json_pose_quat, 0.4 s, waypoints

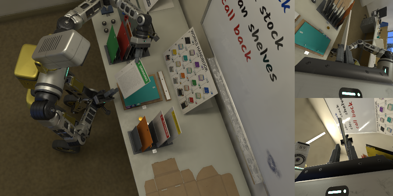R 325 31 145, 59 29 76, 59 48 -65, 24. L 432 146 330, -1 -79 -61, -60 -48 64, 4. Base. Camera 501 -643 1916, 1 35 -94, 99 15 6
{"right": {"position": [0.325, 0.031, 0.145], "rotation": [0.834, -0.280, 0.209, -0.426], "gripper": 0.024}, "left": {"position": [0.432, 0.146, 0.330], "rotation": [0.422, 0.850, -0.285, 0.138], "gripper": 0.004}, "base": [0.000, 0.000, 0.000]}

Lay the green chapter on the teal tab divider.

{"right": {"position": [0.353, 0.044, 0.180], "rotation": [0.834, -0.281, 0.209, -0.427], "gripper": 0.014}, "left": {"rotation": [0.422, 0.849, -0.285, 0.138], "gripper": 0.000}}
